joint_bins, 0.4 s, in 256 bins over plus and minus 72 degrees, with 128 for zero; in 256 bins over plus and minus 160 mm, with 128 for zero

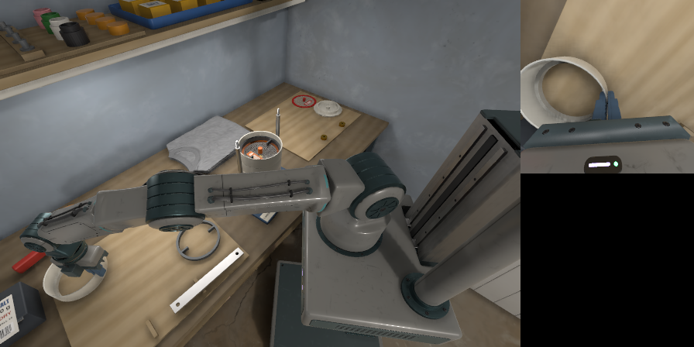R joints -20 78 -24 42 27 64 87, 747 148 46, -1 1 -100, -100 -8 1, 3. Torso joints 595. Base. Camera 227 354 736, 11 -68 -73, -99 -13 -3

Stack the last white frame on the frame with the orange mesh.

126 118 127 144 129 123 123 0 128 128 128 128
